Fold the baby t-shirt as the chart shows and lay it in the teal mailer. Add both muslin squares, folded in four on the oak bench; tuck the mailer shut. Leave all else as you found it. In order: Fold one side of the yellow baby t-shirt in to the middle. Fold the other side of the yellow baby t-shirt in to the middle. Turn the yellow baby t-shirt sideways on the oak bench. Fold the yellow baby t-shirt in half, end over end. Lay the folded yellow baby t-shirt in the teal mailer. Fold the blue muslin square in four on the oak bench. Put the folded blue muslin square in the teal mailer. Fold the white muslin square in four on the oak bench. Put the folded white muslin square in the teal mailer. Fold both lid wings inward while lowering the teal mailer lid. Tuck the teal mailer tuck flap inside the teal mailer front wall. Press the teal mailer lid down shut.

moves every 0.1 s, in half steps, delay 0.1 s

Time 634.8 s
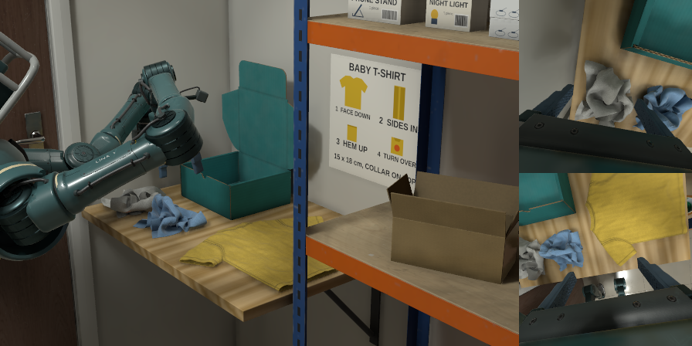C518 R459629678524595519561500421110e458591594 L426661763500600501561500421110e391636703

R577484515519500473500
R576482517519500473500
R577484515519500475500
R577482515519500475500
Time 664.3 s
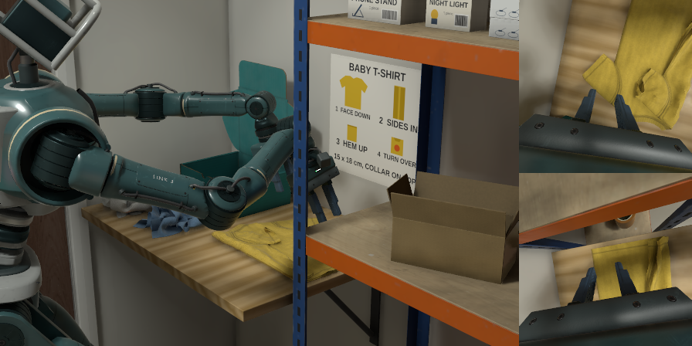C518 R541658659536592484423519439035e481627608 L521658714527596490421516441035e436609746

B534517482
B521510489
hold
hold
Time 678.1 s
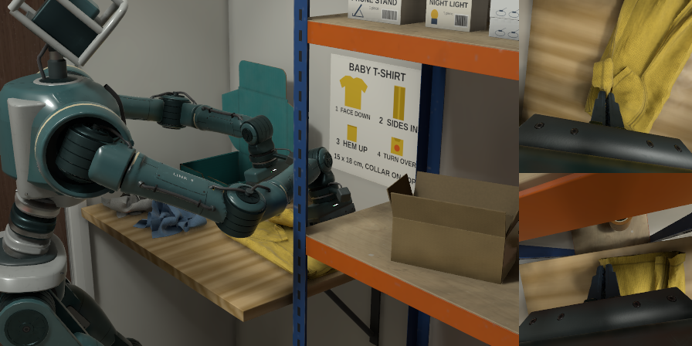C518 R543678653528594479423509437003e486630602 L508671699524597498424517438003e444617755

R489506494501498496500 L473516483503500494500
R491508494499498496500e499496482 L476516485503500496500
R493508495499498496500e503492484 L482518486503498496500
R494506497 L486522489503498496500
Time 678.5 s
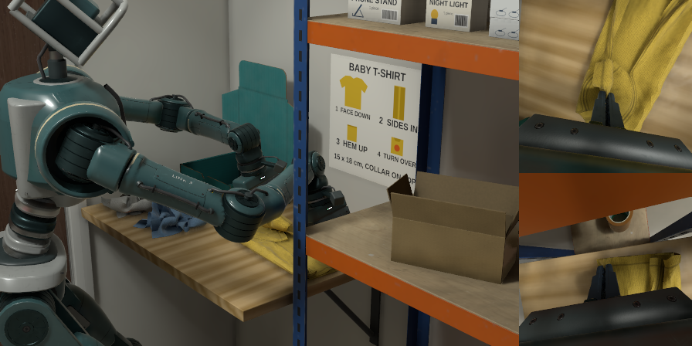C518 R541679651531593479424511436003e486630598 L502675695527596501425522437003e442620756

R494508497500500498500 L489522492503500496500
R496510497499500496500 L493520495503500496500
R498510498 L494522497503500496500
L496514499
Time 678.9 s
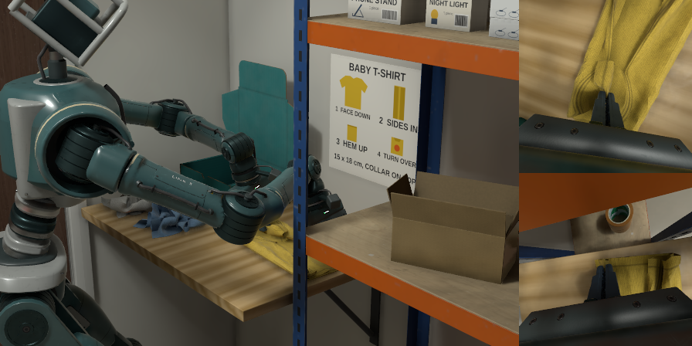C518 R540681651533592479424512436003e486631597 L501679694530596502426525438003e442622755

hold
R500502500
hold
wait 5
R500498500495504507527 L498498500493502507532
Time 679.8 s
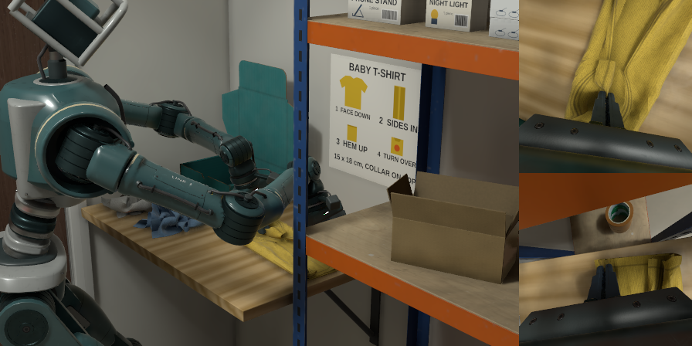C518 R540681651533592479424512436003e486631597 L501680694530595503426525438003e442622755

R500496500489506516500 L494496497485502515500
R500496502486508520500 L493498495482504519500
R500496500486508518500 L491498492482506521500
R500500502487508514500 L491498492484504519500
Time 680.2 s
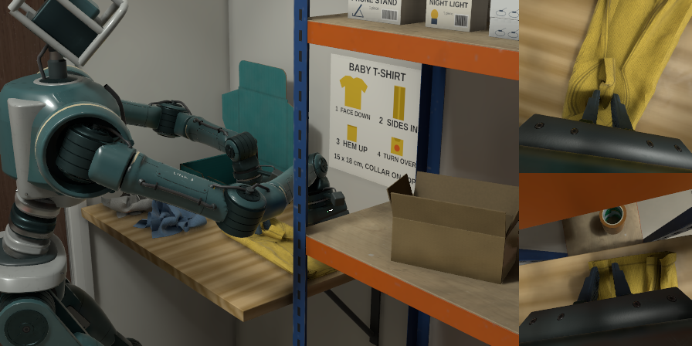C518 R540680651521593470421498439030e487628606 L499679694519598492422510438030e441623756

R499500504489508512500 L493500493486504518500
R494502499 L491502492
R489502492 L487502491
R486502487500500500500e503496476 L484502489500500500500
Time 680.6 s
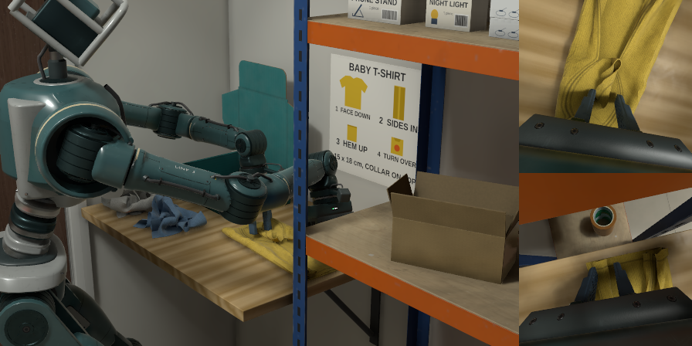C518 R539681651513592463419489443030e487627610 L498679692508598484421497439035e441624756

R486500489e505492476 L486500489
R486500487 L486500489
R484502489 L486500489
R486502489 L486500487
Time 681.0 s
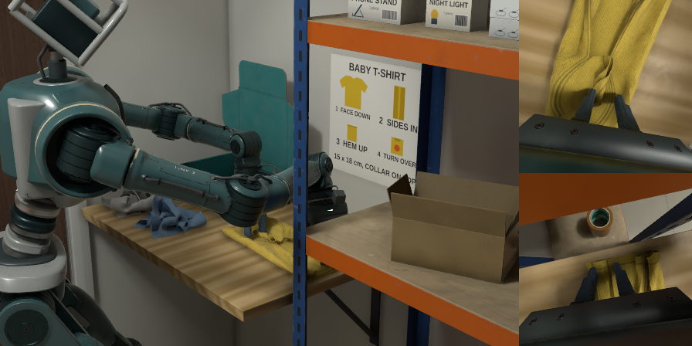C518 R536681648514592463419489443030e488626604 L494679690508598484421497439035e440625756

R486500489 L486500489
R486500487 L486500489e502496498
R486500489e501494482 L486500489e502494500
R488490498e505482485 L489490496
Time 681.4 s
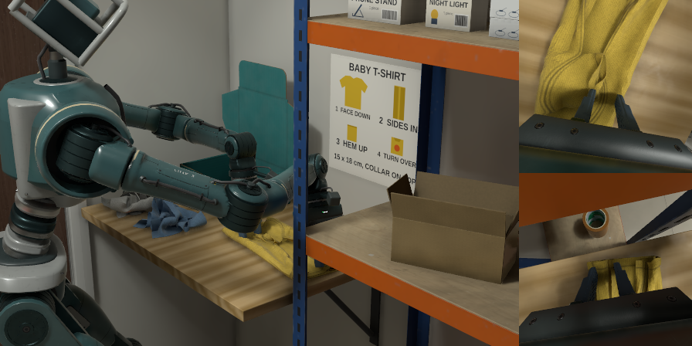C518 R533680646514592464419489443030e488626600 L491679687509598484421497439035e441624756

R488476508504498499500 L489478502
R486462518506498499500 L486464508
R484454519507498497500e510466492 L484456509502500498500
R482450521507498497500e512450488 L484452509
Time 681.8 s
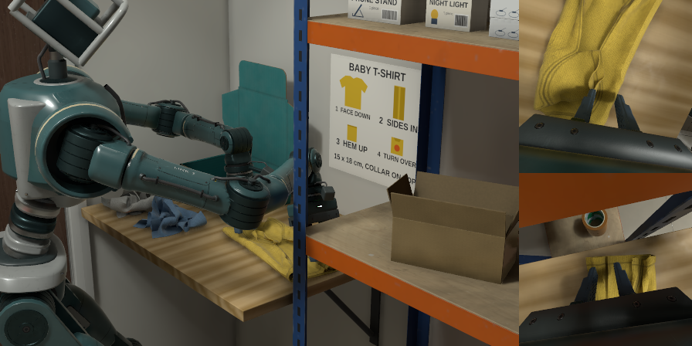C518 R530675648515593467419492442030e489621598 L488673688509598484421497439035e440621759

R482450521509498498500e512444488 L482452507500500498500
R482450521509496498500e510452492 L482454509502498498500
R484450521509496498500e507456493 L484454509
R486460518506498499500e506458499 L484462507
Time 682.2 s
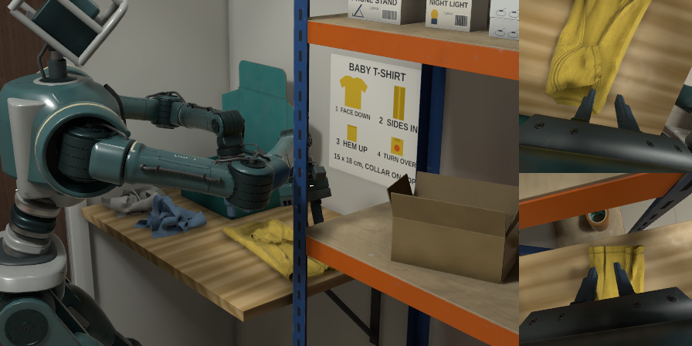C518 R526663653518595473421498439030e492610596 L484663690511598486421500439035e439616761

R489470512504500499500 L489472506
R493484507 L495486503500500500500
hold
hold
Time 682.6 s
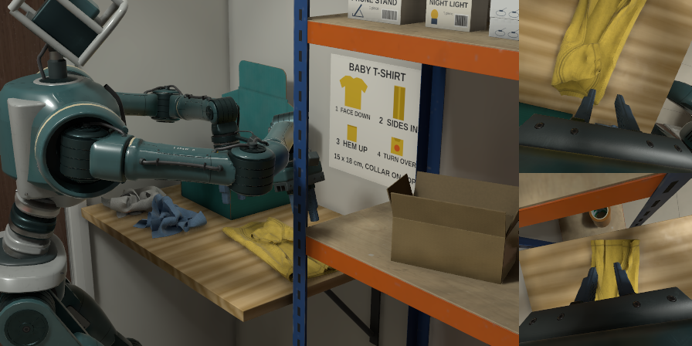C518 R524658655519595475421500439030e492607596 L482658691511598486421500439035e438615763

R500508498498502500540 L506508503502502500540
R501518494498504498540 L511518506504504501540
R500528490496506497540 L517526509506506503540
R499532485494506497533 L520532512507508505537
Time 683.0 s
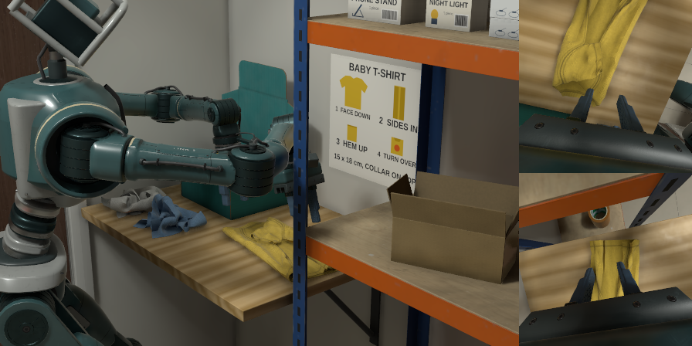C518 R524660654520595474420500440050e492608596 L484660692510599488420501440052e439615762

R499534485493508497500 L522536514507508505500
R501534486495508495500 L522536514507508505500
R498536487495508495500 L522534514507508505500
R499536485494508497500 L522534514509508504500
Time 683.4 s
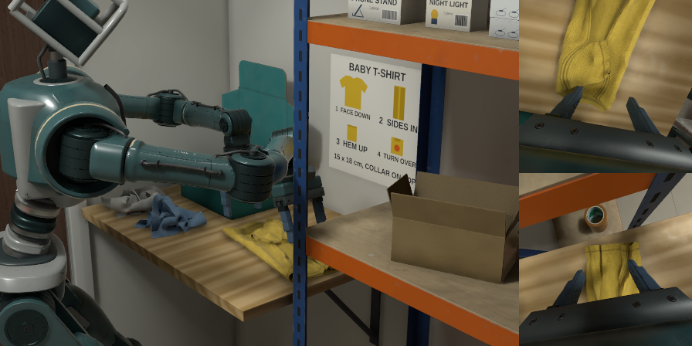C518 R524668651521593469416500445078e491612596 L489668695505600493416500445085e441617758

R498534487494508497500 L522534514509508504500
R498532487494508497500 L522534514507508503500
R500528490494506497500 L518528512506506503500
R500520492496504497500 L513520509504504503500
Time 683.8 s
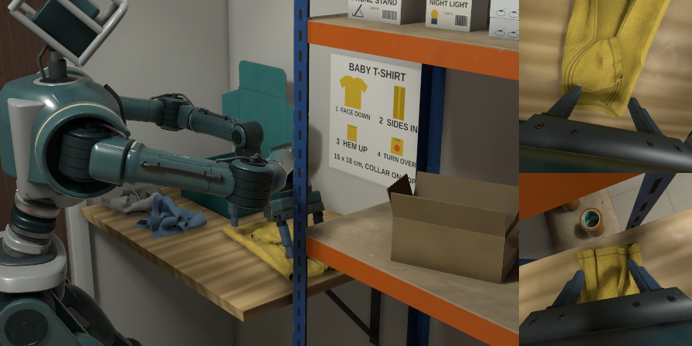C518 R524675648521591463413500450078e491615597 L494675698501600499413500451085e443619755

R499510496 L507510505
hold
R500500500 L500500500
hold
L500500500502500500500
